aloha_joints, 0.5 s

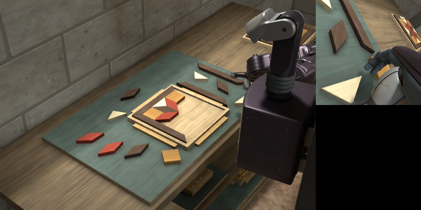R joints 91 111 -118 128 33 -72 101, 270 -494 887, 0 0 -100, 37 -93 0, 56, tips 13 5 104, 20 74 105, 5 74 105, -8 34 56, -18 33 50. Torso joints 671. Base. Camera -150 959 1924, 39 -70 -60, -88 -48 -1
[1.587, 1.935, -2.055, 2.226, 0.580, -1.263, 1.771, 0.70, 0.013, 0.005, 0.104, 0.020, 0.074, 0.105, 0.005, 0.074, 0.105, -0.008, 0.034, 0.056, -0.018, 0.033, 0.050, 0.671, 0.000, 0.000, 0.000]

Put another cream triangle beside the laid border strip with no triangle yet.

[1.566, 1.909, -2.086, 2.207, 0.549, -1.235, 1.814, 0.70, 0.013, 0.004, 0.104, 0.020, 0.074, 0.105, 0.005, 0.074, 0.105, -0.009, 0.034, 0.056, -0.017, 0.033, 0.050, 0.671, 0.000, 0.000, 0.000]
